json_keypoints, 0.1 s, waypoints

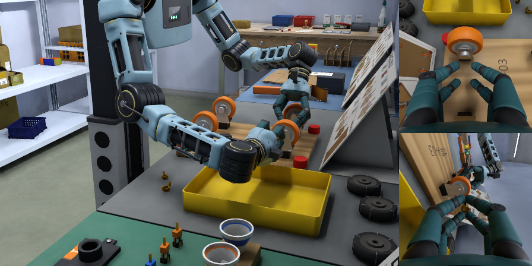R 459 -206 956, 11 99 -10, 14 8 99, 0, tips 18 -7 130, 19 7 130, -19 7 131, -19 -8 131. L 462 -13 933, 0 -64 -77, -100 0 0, 19, tips 18 18 131, 19 -17 131, -19 -17 131, -19 17 131. Base. Camera 658 -1171 1316, -35 87 -34, 93 37 -1
{"right": {"points": [446.0, -324.9, 967.7, 457.2, -206.9, 946.1, 460.1, -205.3, 965.9], "thumb": [18.5, -6.8, 130.1], "index": [18.6, 6.6, 130.0], "middle": [-18.6, 7.4, 131.3], "ring": [-18.6, -8.3, 131.2]}, "left": {"points": [462.3, 64.5, 1025.1, 442.7, -12.6, 933.2, 481.4, -12.5, 933.1], "thumb": [18.3, 17.7, 131.4], "index": [18.6, -17.1, 131.2], "middle": [-18.6, -17.2, 131.2], "ring": [-18.6, 17.3, 131.1]}, "base": [0.0, 0.0, 0.000]}

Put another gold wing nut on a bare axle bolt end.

{"right": {"points": [446.4, -324.9, 968.3, 457.1, -207.0, 946.2, 460.2, -205.3, 965.9], "thumb": [18.5, -5.8, 130.2], "index": [18.6, 4.6, 128.9], "middle": [-18.6, 1.7, 129.1], "ring": [-18.6, -2.7, 128.8]}, "left": {"points": [469.7, 47.5, 1011.1, 450.3, -29.7, 919.3, 488.6, -29.5, 919.0], "thumb": [18.4, 17.1, 131.5], "index": [18.6, -17.2, 131.3], "middle": [-18.6, -17.2, 131.5], "ring": [-18.6, 17.5, 131.8]}, "base": [0.1, 0.2, 0.000]}
